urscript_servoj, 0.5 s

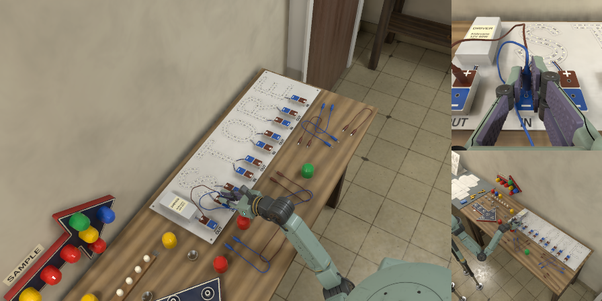R joints 87 41 -50 118 -126 71 -5, 753 -306 868, 91 1 -42, 1 -100 0, 11. Torso joints 567. Base. Camera 240 278 2102, 40 -48 -78, -83 -55 -8
servoj([1.5127, 0.7163, -0.8808, 2.0542, -2.2040, 1.2419, -0.0872])
rq_move(231)
set_torso([0.567])
set_base([0.000, 0.000, 0.0000])

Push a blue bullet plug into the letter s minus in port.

servoj([1.4920, 0.8004, -0.8776, 2.0377, -2.1839, 1.3548, -0.0236])
rq_move(235)
set_base([0.000, 0.000, -0.0002])
